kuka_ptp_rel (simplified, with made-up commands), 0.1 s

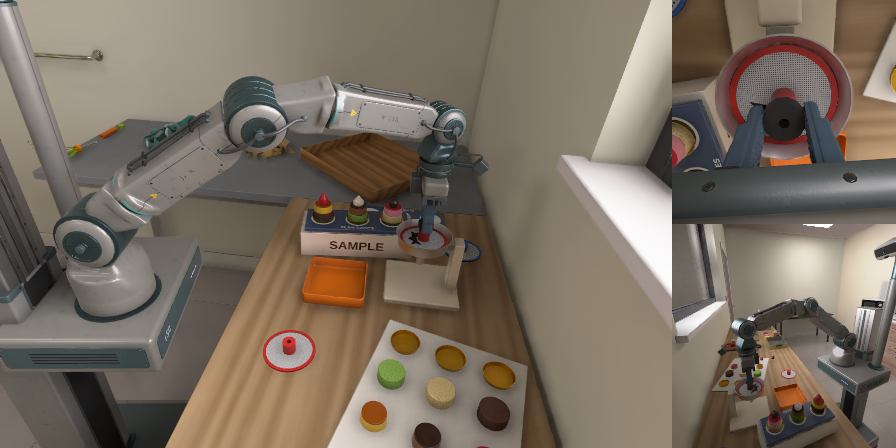R joints 2 49 23 56 -18 78 -155, 709 93 179, 0 0 -100, -14 -99 0, 32. Torso joints 517. Base. Camera 478 -672 656, 4 85 -53, 100 -3 3

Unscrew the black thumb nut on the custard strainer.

PTP_REL {A1 0.01, A2 0.01, A3 0.02, A4 -0.01, A5 -0.01, A6 0.01, A7 -0.12}
GRIP(0.1)
